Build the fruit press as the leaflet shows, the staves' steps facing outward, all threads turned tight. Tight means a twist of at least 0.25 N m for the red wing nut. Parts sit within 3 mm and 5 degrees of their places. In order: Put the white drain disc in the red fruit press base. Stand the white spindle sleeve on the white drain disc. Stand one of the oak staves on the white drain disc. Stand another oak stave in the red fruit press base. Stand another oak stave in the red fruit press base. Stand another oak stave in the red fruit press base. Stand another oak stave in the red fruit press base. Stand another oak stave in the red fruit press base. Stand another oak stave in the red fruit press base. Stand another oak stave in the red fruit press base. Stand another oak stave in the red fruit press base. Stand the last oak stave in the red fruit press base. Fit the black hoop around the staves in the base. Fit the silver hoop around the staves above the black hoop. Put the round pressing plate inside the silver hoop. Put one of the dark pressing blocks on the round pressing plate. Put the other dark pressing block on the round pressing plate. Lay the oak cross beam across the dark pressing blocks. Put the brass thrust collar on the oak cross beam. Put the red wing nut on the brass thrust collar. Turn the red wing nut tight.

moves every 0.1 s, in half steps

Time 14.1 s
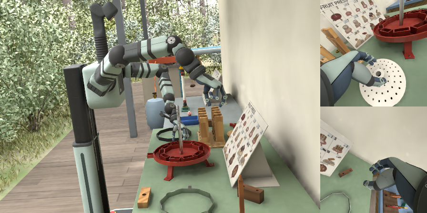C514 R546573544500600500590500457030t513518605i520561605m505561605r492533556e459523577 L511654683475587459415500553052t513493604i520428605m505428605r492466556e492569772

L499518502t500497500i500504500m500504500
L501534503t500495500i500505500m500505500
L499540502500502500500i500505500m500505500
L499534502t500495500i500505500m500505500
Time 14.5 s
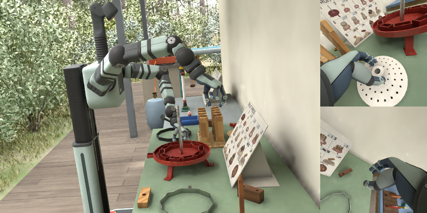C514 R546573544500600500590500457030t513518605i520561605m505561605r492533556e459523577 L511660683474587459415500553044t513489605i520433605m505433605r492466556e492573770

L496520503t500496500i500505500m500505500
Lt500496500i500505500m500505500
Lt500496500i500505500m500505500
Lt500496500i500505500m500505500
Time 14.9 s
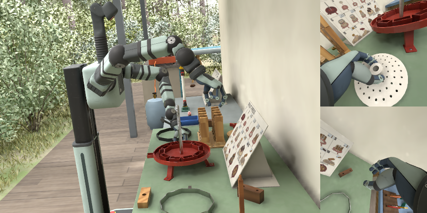C514 R546573544500600500590500457030t513518605i520561605m505561605r492533556e459523577 L511662683475587459416501554034t513485605i520438605m505438605r492466556e492574769

L499500502t499496500i500505500m500505500
Lt499496500i500505500m500499500
Lt500496499i500502499m500502499r500500499
Lt501488497i499504498m500505498r500500497
Lt501481495i499508498m499509497
Lt501480495i499509498m499509497
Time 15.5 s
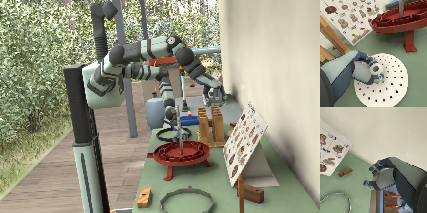C514 R546573544500600500590500457030t513518605i520561605m505561605r492533556e459523577 L511662683474587459416500554027t513481604i520442605m505441605r492466553e492574769

Lt501484496i499508498m500509498r500500498
Lt501487498i499506499m500507499r500500498
L499496502t501487497r500500498
L499480502r500500498e497494510
L497460501m500507498r500500498e498482513
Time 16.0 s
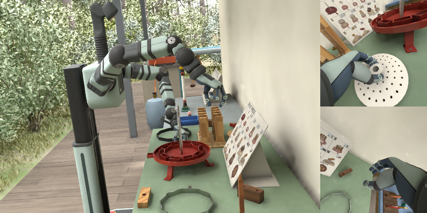C514 R546573544500600500590500457030t513518605i520561605m505561605r492533556e459523577 L511661683474587459416500554028t513481604i520442605m505441605r492466551e492574770

L497432501
L498406499i499507498m500508497r500499498
L500388496t502484496i499508498m500509497
L499378493t502482495i499509498r500499498
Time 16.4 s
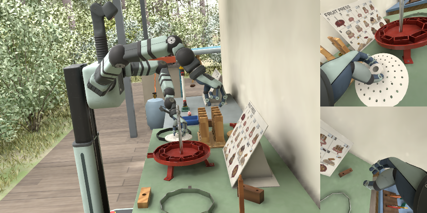C514 R546573544500600500590500457030t513518605i520561605m505561605r492533556e459523577 L511642683475588459415501553027t513481604i520442605m505441605r492465549e492561774

L498376486t502481495m500510497e496418504
L498378481501500498500r500499499e493422501
L500380473e494418486
L500380464e495416470
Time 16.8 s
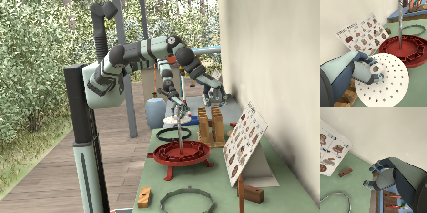C514 R546573544500600500590500457030t513518605i520561605m505561605r492533556e459523577 L511616678476588459415501553027t513481604i520442605m506441605r492464547e491542774

L499386453
L497390443
L497398429501500498500
L499408417
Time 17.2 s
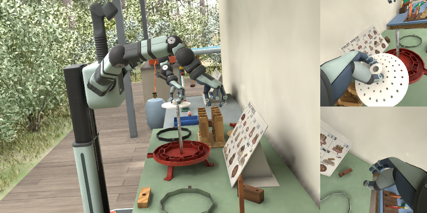C514 R546573544500600500590500457030t513518605i520561605m505561605r492533556e459523577 L511593666476588460415501553027t513481604i520442605m506441605r492464547e489525763

L500422406
L500434397e502470403
L500446393501500498500e501480395
L498454392
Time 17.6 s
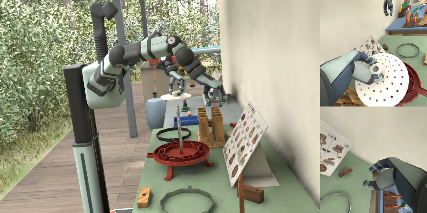C514 R546573544500600500590500457030t513518605i520561605m505561605r492533556e459523577 L511578643476589461415501553027t513481604i520442605m506441605r492464547e489517742

L498470396
L498490410
L497512438
L498526468
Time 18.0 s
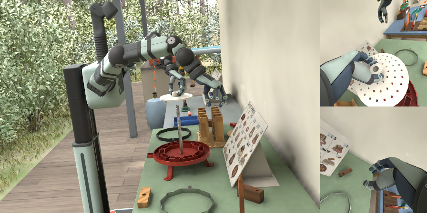C514 R546573543500600500590500457030t513518605i520561605m505561605r492533556e459523577 L511576623476589461416501554027t513481604i520442605m506441605r492464547e487517723

L500524491
L499516502
hold
hold
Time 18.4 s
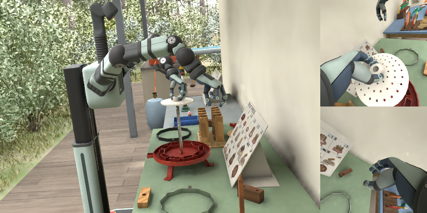C514 R546573544500600500590500457030t513518605i520561605m505561605r492533556e459523577 L512580622476589461415501553027t513481604i520442605m506441605r492464547e488519721

hold
hold
hold
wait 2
L496498503
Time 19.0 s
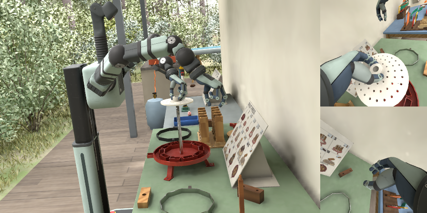C514 R546573544500600500590500457030t513518605i520561605m505561605r492533556e459523577 L512580622476589461415501553027t513481604i520442605m506441605r492464547e488519721

L496498504
hold
hold
hold
L500506504503500499500
